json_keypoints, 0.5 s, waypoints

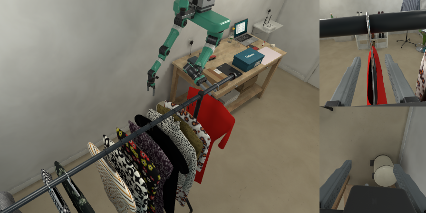R 379 -119 982, 0 0 -100, 0 -100 0, 80. L 424 589 1543, -2 98 -21, 100 3 0, 45. Base. Camera 1463 1211 2557, -47 -51 -72, -78 63 6
{"right": {"points": [379.0, -118.5, 1101.9, 379.0, -68.5, 981.9, 379.0, -168.5, 981.9]}, "left": {"points": [427.4, 471.5, 1568.1, 456.9, 589.7, 1543.0, 392.0, 588.0, 1542.7]}, "base": [0.0, 0.0, 0.000]}

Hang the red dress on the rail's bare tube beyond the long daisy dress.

{"right": {"points": [379.1, -118.7, 1102.0, 379.1, -68.7, 981.9, 379.2, -168.7, 982.0]}, "left": {"points": [431.9, 340.3, 1611.7, 460.5, 458.7, 1586.6, 395.7, 456.5, 1586.4]}, "base": [0.2, 0.0, 0.000]}
